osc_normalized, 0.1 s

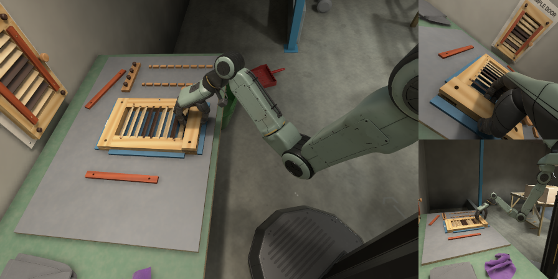R 593 141 58, 2 6 -100, 71 71 5, 44, tips 20 24 149, 31 87 150, 8 87 149, -13 51 67. Base. Camera 60 408 746, 50 -30 -81, -62 -78 -10

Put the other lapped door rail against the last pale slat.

[-0.003, 0.003, -0.013, 0.034, -0.037, 0.000, 0.48, 0.000, 0.000, 0.000, 0.000, 0.000, 0.000, 0.000, 0.000, 0.000, 0.000, 0.000, 0.000, 0.000, 0.000, 0.000]
